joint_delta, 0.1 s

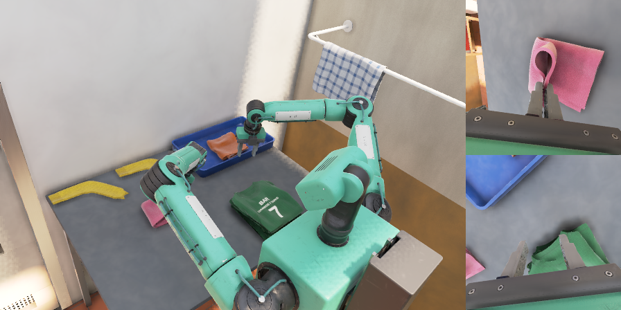R joints 120 45 -117 99 -74 79 -101, 616 -262 188, 9 -1 -100, -50 -87 -4, 50. L joints 108 0 -127 69 -81 92 -128, 683 87 85, 8 58 -81, -12 -80 -58, 4. Torso joints 538. Base. Camera -193 639 1100, 56 -57 -61, -66 -75 9

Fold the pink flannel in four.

L475455485463491520511496 B500500500
